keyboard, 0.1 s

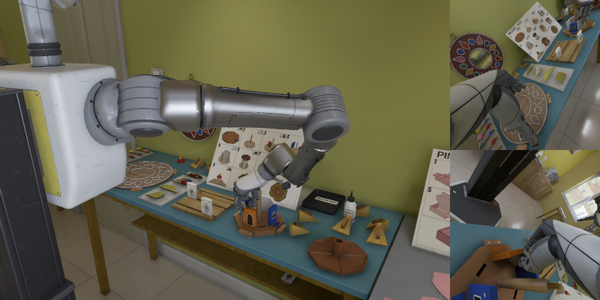R 52 579 1034, -7 95 32, -99 -2 -14, 1, tips 17 39 134, 17 64 135, 7 49 68, -11 47 60. L -510 428 1329, 0 100 0, -91 0 -42, 104, tips 9 10 133, 25 -112 135, 6 -113 135, -11 -113 131. Base. Camera 650, -1 33 94, 100 3 0

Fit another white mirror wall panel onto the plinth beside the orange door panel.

R> z8 thumb -1 -6 0 index 0 4 0 middle 0 -1 3 ring 0 0 3
